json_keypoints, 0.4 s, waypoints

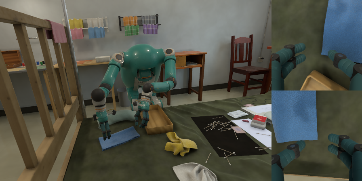R 683 -402 95, 10 3 -99, 96 25 11, 42, tips 0 -30 146, 12 29 147, -12 29 147. L 635 -190 91, 35 -38 -86, -91 -36 -21, 42, tips 0 30 146, 12 -29 147, -12 -29 146. Base. Camera 1448 -365 597, -93 19 -32, 22 97 -6
{"right": {"points": [670.8, -405.5, 213.9, 653.3, -410.1, 91.2, 713.2, -394.5, 97.9], "thumb": [0.0, -30.4, 145.8], "index": [11.5, 29.2, 146.9], "middle": [-11.5, 29.0, 146.8]}, "left": {"points": [593.2, -144.3, 193.7, 606.6, -201.3, 84.5, 662.8, -179.3, 97.4], "thumb": [0.0, 29.9, 145.7], "index": [11.5, -29.1, 146.6], "middle": [-11.5, -28.8, 146.5]}, "base": [0.0, 0.0, 0.000]}

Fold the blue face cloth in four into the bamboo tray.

{"right": {"points": [668.9, -401.0, 213.7, 638.7, -406.4, 90.0, 722.3, -389.9, 98.5], "thumb": [0.0, -44.4, 145.8], "index": [11.5, 43.2, 146.9], "middle": [-11.5, 43.0, 146.8]}, "left": {"points": [594.2, -134.8, 203.0, 607.6, -193.0, 94.5, 663.8, -171.5, 107.3], "thumb": [0.0, 29.8, 145.8], "index": [11.5, -29.6, 146.8], "middle": [-11.5, -28.7, 146.5]}}
